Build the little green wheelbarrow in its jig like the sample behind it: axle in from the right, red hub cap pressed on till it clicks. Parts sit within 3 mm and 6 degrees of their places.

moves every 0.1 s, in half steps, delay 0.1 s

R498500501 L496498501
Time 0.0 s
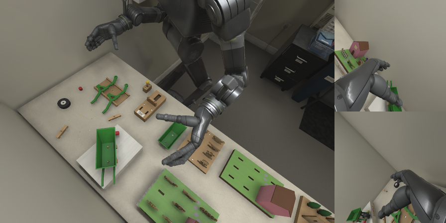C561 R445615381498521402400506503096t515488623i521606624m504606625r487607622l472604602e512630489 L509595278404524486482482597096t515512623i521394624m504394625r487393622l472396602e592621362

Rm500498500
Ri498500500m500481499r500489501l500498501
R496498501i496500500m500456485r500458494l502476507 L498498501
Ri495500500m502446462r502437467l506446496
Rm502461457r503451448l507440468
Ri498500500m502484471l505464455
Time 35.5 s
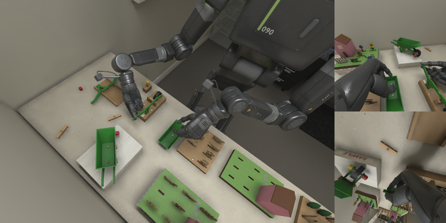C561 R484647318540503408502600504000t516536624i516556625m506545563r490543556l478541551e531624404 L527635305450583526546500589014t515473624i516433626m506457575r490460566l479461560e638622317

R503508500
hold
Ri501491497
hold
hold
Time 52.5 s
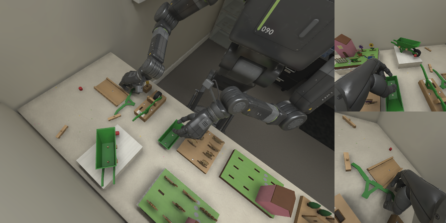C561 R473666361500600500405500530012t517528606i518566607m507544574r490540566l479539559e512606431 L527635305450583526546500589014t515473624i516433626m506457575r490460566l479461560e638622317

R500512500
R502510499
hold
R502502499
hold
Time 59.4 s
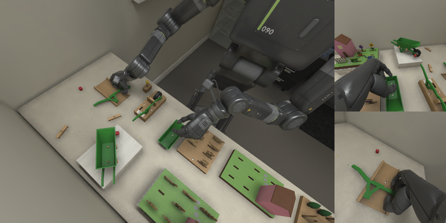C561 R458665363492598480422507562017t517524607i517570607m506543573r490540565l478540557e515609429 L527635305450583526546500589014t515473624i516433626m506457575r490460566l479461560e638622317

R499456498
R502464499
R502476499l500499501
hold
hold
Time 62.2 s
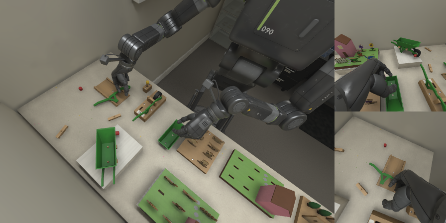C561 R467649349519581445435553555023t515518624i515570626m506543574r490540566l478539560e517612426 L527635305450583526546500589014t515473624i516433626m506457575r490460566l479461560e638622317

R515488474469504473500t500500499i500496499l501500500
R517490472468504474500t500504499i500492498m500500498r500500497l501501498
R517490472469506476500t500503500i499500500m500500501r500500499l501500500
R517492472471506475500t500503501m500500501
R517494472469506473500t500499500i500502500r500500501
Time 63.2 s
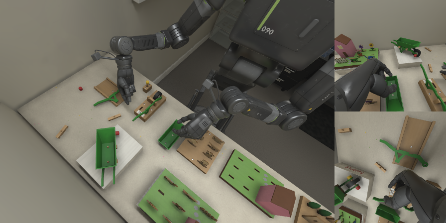C561 R476645334539526412475595517015t515526624i515568625m506544574r490540566l479539560e528620417 L527635305450583526546500589014t515473624i516433626m506457575r490460566l479461560e638622317

R523512465471506475500
R521516464472506476500
R520520467476504481500
R515518474484502485500
R511512482490502490500
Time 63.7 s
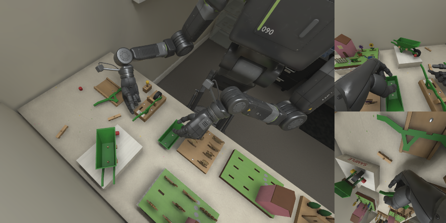C561 R480648326538499408494600496015t515526624i515568626m506543575r490540566l479539560e533624410 L527635305450583526546500589014t515473624i516433626m506457575r490460566l479461560e638622317

R506504491
hold
hold
R504498489501500502500t500501500i500497500
R510498480t500502500i500498500
R511498474
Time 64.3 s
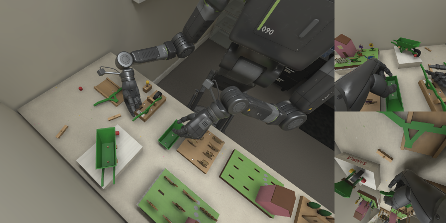C561 R481649323537497407496600495013t515527624i515567626m506543575r490540566l479539560e534624408 L527635305450583526546500589014t515473624i516433626m506457575r490460566l479461560e638622317

R510498477
R508498481
R506498485
R504498489
R505498494
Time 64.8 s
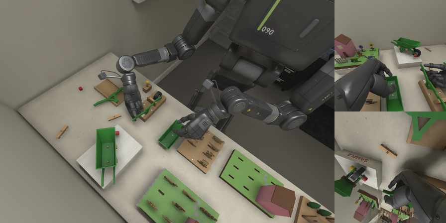C561 R483649319537497407496600495012t515528624i515566626m506543575r490540566l479539560e535625405 L527635305450583526546500589014t515473624i516433626m506457575r490460566l479461560e638622317

R505498496
R503498498
hold
hold
Rt500505500i501493500
hold
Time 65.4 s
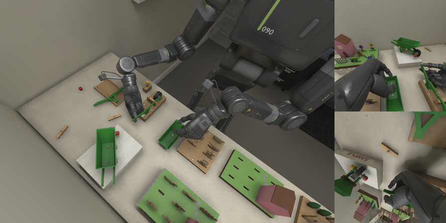C561 R484649318537497407496600495011t515528624i515566626m506543575r490540566l479539560e535625405 L527635305450583526546500589014t515473624i516433626m506457575r490460566l479461560e638622317

Ri501493500
Rt499504500i500493500
Rt499504500i500493500
Rt500504500i501493499
Rt501503499i501494498m500500499l500500499
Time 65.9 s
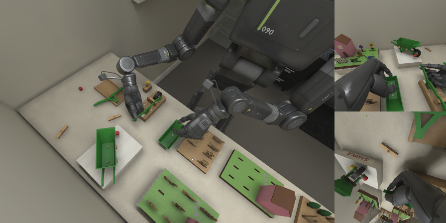C561 R484649318537497407496600495001t515534625i516556627m506543575r490540566l479539560e535625405 L527635305450583526546500589014t515473624i516433626m506457575r490460566l479461560e638622317

Rt501508497i501491496m500500498r500500498l500500498
Rt501513495i502488495m500500497r500500497l501500497
Rm500500497r500500497
Rt501512496m500500497r500500497l501501497
Rt501511497m500500497r500500497
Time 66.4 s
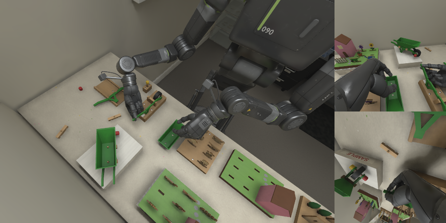C561 R484649318537497407496600495000t515535624i516554626m506543571r490540563l479539557e535625405 L527635305450583526546500589014t515473624i516433626m506457575r490460566l479461560e638622317

Rm500500497r500500497l500500498
Rm500500497r500500497l500500498
hold
Rt501512496m500500497r500501497l500501498
R502496499502500499500
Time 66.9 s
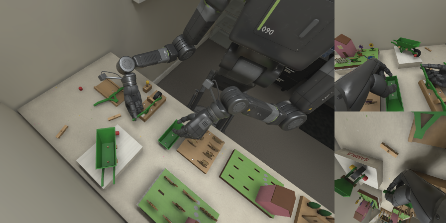C561 R484649318537497407496600495000t515534624i516554626m506544566r490540559l479540553e535625405 L527635305450583526546500589014t515473624i516433626m506457575r490460566l479461560e638622317

R502492499505500496500m500500497l500501498
R502486499506500498500m500501498r500501499
R502480499506500498500
R502476499505500496500
R502474499m500501499r499501499l500501500
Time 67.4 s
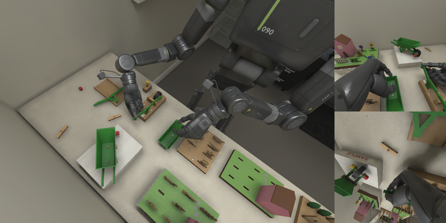C561 R484646318537500407498600499000t515535624i516554626m506545564r490542557l478541551e533624405 L527635305450583526546500589014t515473624i516433626m506457575r490460566l479461560e638622317

R502470499502500499500
R500468500502500499500
R500468500
R502472499502500499500
R502480499
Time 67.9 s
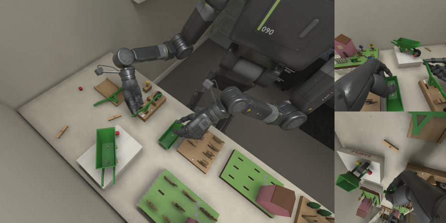C561 R484638318537501407500600501000t514535624i516554626m506546563r490542556l478542551e532624406 L527635305450583526546500589014t515473624i516433626m506457575r490460566l479461560e638622317

R502486499
R502492499
Rt503511497r500501499
hold
hold
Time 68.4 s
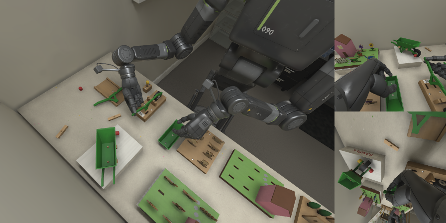C561 R484637318537501407500600501000t515535624i516554626m506546563r490543556l478542551e531624406 L527635305450583526546500589014t515473624i516433626m506457575r490460566l479461560e638622317

R502490499
R503478500
R500454500502500499500
R497436502
R489426508502498499500
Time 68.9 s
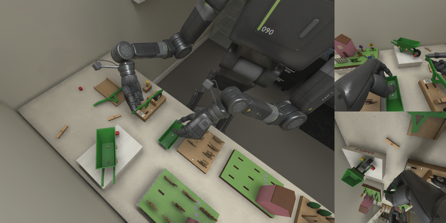C561 R483630318537501407500600501000t515535624i516554626m506546563r490543556l478542551e529623406 L527635305450583526546500589014t515473624i516433626m506457575r490460566l479461560e638622317

R482434513502498496500t503512496i502489496
R474470519
R473514521502500496500
R478560517502500496500
R486582511502500496500
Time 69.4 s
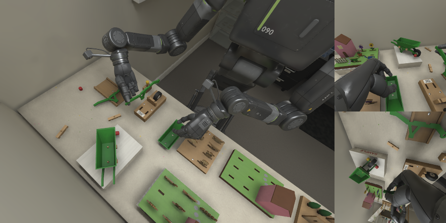C561 R477627323538502407503600503000t516535624i517554626m506546563r490543556l478542551e524621407 L527635305450583526546500589014t515473624i516433626m506457575r490460566l479461560e638622317

R495586506
R500572503502500499500
R502548499
R502528499503500500500
R502510499
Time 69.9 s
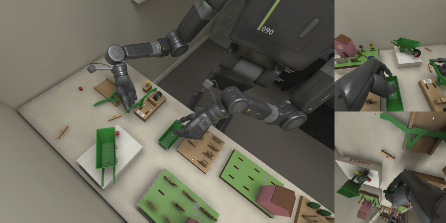C561 R476643324538502408505600504000t516535624i517554626m506546563r490543556l478542551e526621407 L527635305450583526546500589014t515473624i516433626m506457575r490460566l479461560e638622317

hold
hold
hold
R502500496499500506500
R502504496497500510500
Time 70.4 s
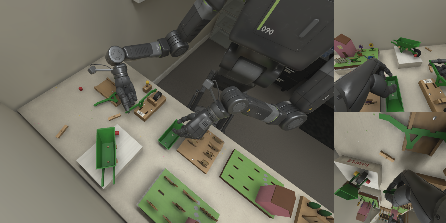C561 R476644323538503407503600504000t516535624i517554626m506546563r490543556l478542551e526622407 L527635305450583526546500589014t515473624i516433626m506457575r490460566l479461560e638622317

R503506498
R502506499
R502508499501500502500
R502512499
R502514499
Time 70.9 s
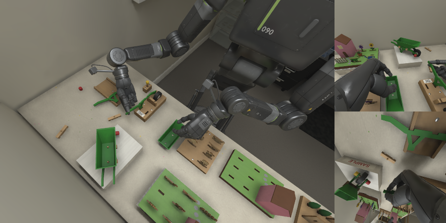C561 R476646323538503408500600503000t516535624i517554626m506546563r490543556l478542551e527622407 L527635305450583526546500589014t515473624i516433626m506457575r490460566l479461560e638622317

R503514500
R503512500
R503510500
hold
hold
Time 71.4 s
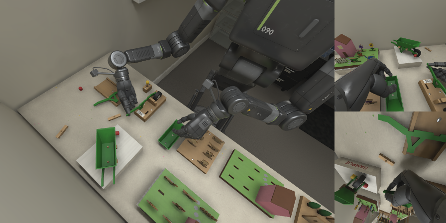C561 R476649323538503408500600504000t516535624i517554626m506546563r490543556l478542551e527622407 L527635305450583526546500589014t515473624i516433626m506457575r490460566l479461560e638622317

hold
Rt501506498i501494498
R501498502t501500500i500499500
Rt500499500i500501500
Rt500499500i500501500
Rt500498500i500502500
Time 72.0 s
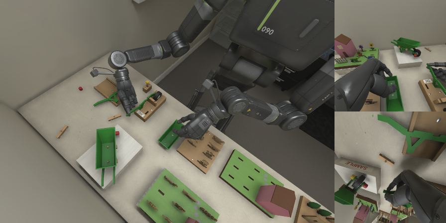C561 R476649324538503408500600504003t516533624i517556626m506546563r490543556l478542551e527622407 L527635305450583526546500589014t515473624i516433626m506457575r490460566l479461560e638622317

Rt500497500i499503500
Rt500493500i499509499m500498503r500498504l501498502
Rt500495500m500499503r500499504l500499503
Rt500499500m500500505r500498507l501498505
R501498502t500499500i499503500m500500504l500499504 L503498498
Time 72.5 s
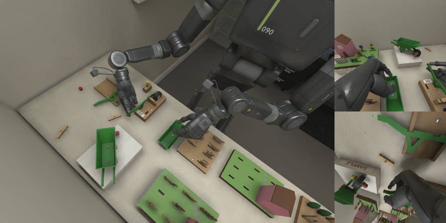C561 R476649324538503408500600504013t515528624i516566625m506545567r490541562l478540555e527622407 L527635305450583526546500589014t515473624i516433626m506457575r490460566l479461560e638622317

R498498507t500494500i500507500m500498505r500500503 L510498493
R492498516498500501500t500489500i500511500m500498504r500500502l500500502 L521500484500496500500
R485500524498496507500i500509500m500500505r500500502 L537502472500488500500
R479500526497490512500l501500502 L551502461500480500500
R477498523494482519500r500500502 L563502450500472500500
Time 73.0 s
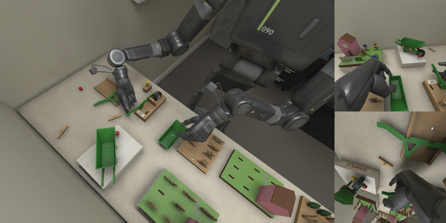C561 R474650328541504409496600502028t515517624i515576625m506543574r490541565l478539558e526621409 L533636299449583522540500592014t515473624i516433626m506457575r490460566l479461560e643623318

R478498514494478525500 L569504448500466500500e546508508
R479500508493474528500 L572504446500464500500e548500491
R482498503492474529500 L567502447500464500500e544498489
R481496502493474530500 L559502453500470500500e534500499
R484498502493474530500 L548504461500476500500e526502505
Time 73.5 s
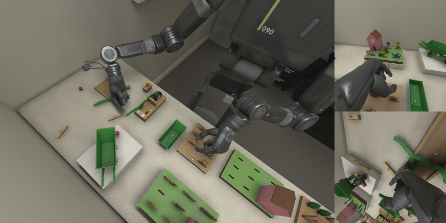C561 R469650331558509419473596492029t515517624i515577625m506544574r490541566l479540559e518618409 L549636286444583507512500599014t515473624i516433626m506457575r490460566l479461560e654623318

R482498503493472530500 L535502473500486500500
R484498502492472529500 L522500483500492500500
R486496501493474530500
R487498500493474530500
R486496501491474532500
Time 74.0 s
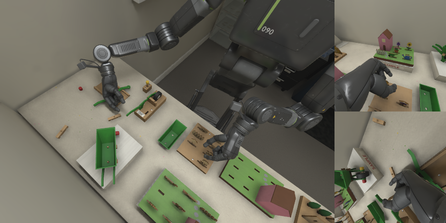C561 R465650332572522433453585477029t515517624i515577625m506544574r490541566l479540559e512614408 L554637282444583503505500600014t515473624i516433626m506457575r490460566l479461560e657624318

R487496500492474529500
R488496501492474529500
R488496501493474530500
R488496501493474530500
R488496501493472530500
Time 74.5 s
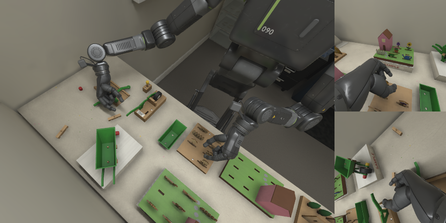C561 R462650333578537449440569459029t515517624i515577625m506544574r490541566l479540559e507611407 L554637282444583503505500600014t515473624i516433626m506457575r490460566l479461560e657624318

R490496500492472529500
R490496500492474529500
R490496500492474529500
R491496502493474530500
R491496502491474532500
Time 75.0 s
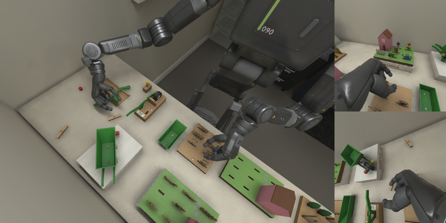C561 R459650334577553464437550440029t515517624i515577625m506544574r490541566l479540559e504609406 L554637282444583503505500600014t515473624i516433626m506457575r490460566l479461560e657624318

R491496502491474532500
R491496502492474529500
R493494500492472529500
R493496500492472529500
R493496500493474530500
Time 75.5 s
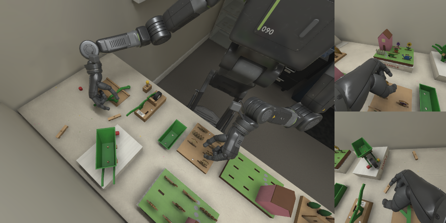C561 R456651335567570477444529422029t515517624i515577625m506544574r490541566l479540559e502607406 L554637282444583503505500600014t515473624i516433626m506457575r490460566l479461560e657624318

R494498502493474530500
R494496502492474529500
R492496503492474529500
R492496503492474529500
R494498502493472530500
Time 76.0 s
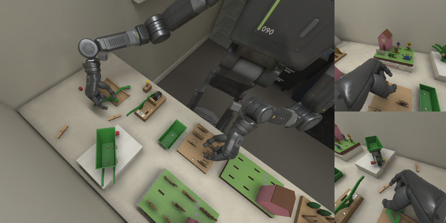C561 R453651336552584485458510410029t515517624i515577625m506544574r490541566l479540559e501606407 L554637282444583503505500600014t515473624i516433626m506457575r490460566l479461560e657624318

R494498502493474530500
R494498502492474529500
R494498505492474529500
R495498504492472529500 L502498499
R495498504491472532500
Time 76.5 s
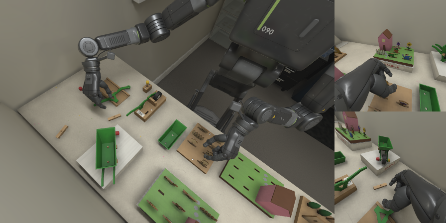C561 R450651337532594489480495402029t515517624i515577625m506544574r490541566l479540559e501606408 L554637282444583503505500600014t515473624i516433626m506457575r490460566l479461560e657624318

R494498502491474532500
R494498505492474529500
R494500505492474529500
R492500503492474529500
R492500503492474529500
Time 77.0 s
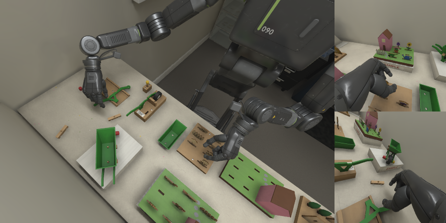C561 R447652338507599486509485402029t515517624i515577625m506544574r490541566l479540559e502606411 L554637282444583503505500600014t515473624i516433626m506457575r490460566l479461560e657623318

R492500506493472530500
R493500508493472530500
R492500506492474529500
R491500504492474529500
R490502507493474530500
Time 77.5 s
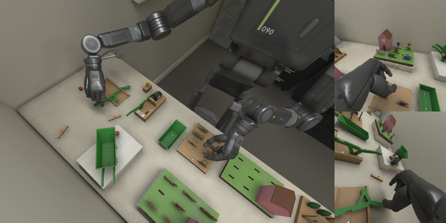C561 R444652339488597479533484407029t515517624i515577625m506544574r490541566l479540559e503606413 L554637282444583503505500600014t515473624i516433626m506457575r490460566l479461560e657623318

R490502507493474530500
R492502506492474529500
R489504506492472529500
R490504507492472529500
R488504507493474530500
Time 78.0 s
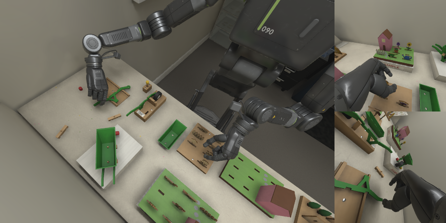C561 R440653341468588465559490420029t515517624i515577625m506544574r490541566l479540559e503606414 L554637282444583503505500600014t515473624i516433626m506457575r490460566l479461560e657623318

R488506507493474530500
R489508506493476528500
R491508504494480522500
R495510504496486515500
R497508502497490510500
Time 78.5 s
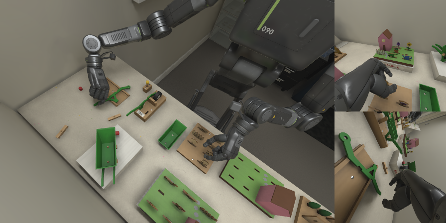C561 R437655342459580455573499431029t515517624i515577625m506544574r490541566l479540559e503606414 L554637282444583503505500600014t515473624i516433626m506457575r490460566l479461560e657623318

hold
hold
hold
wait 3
R502506499t500505500i500495500
R500516497
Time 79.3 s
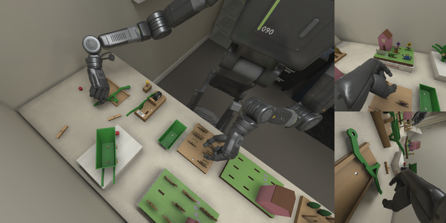C561 R437657342459579454574500433027t515518624i515575625m506544574r490541566l479540559e503606413 L554637282444583503505500600014t515473624i516433626m506457575r490460566l479461560e657623318

R500526497t500505500i500496500
R499528498t500504500i500496500
R499524498t500504500i500496500
R500518497501500502500t500504500i500496500
R502512499t499504500i499496500
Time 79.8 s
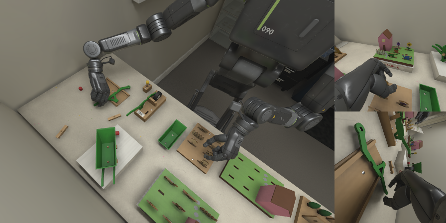C561 R436663341459579454574500433016t516525624i516569625m506544574r490541566l479540559e503607410 L554637282444583503505500600014t515473624i516433626m506457575r490460566l479461560e657623318

R503508500t499504500i499496500
Rt500504500i500495500
R502498499t500504500i500495500
Rt500504500i501495500
Rt500504500i501495500
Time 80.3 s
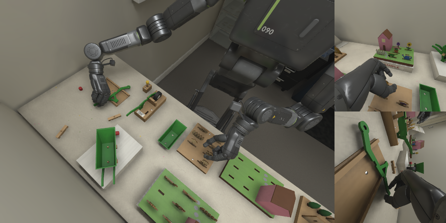C561 R437664341458579454574500433007t515531624i515562626m506544574r490541566l479540559e503607410 L554637282444583503505500600014t515473624i516433626m506457575r490460566l479461560e657623318

Rt500504500i501495500
Rt500504500i500495500
Rt500504500i500495500
Rt500501500i500498500
Rt500505498i501495498m500500499r500500499
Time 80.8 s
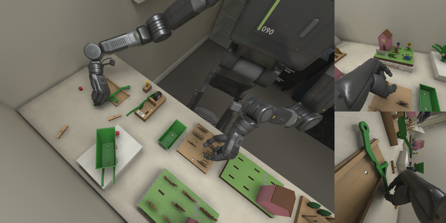C561 R437664341458579454574500433001t515534625i516557626m506544574r490541566l479540559e503607410 L554637282444583503505500600014t515473624i516433626m506457575r490460566l479461560e657623318

R502500499t501509497i502491496m500500497r500500497l500500498
R502496499t501512496i502489495
R503484498m500500497r500500497l501500497
R509468496505500504500m500500497r500500497
R517454492510500510500m500500497r500500497l501501498
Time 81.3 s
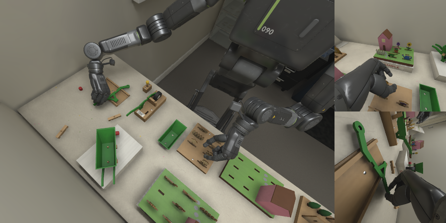C561 R437662341458579455574502433000t515536624i516555625m507544570r490541562l479540556e503607411 L554637282444583503505500600014t515473624i516433626m506457575r490460566l479461560e657623318

R528446487515498516500i502490497m500500497r500500497l500500498
R537444479520498523500
R545444476523498527500m500500497r500501497l500500498
R548448474525498529500
R548456474525498529500i501489496m500500497r500501498l500501498
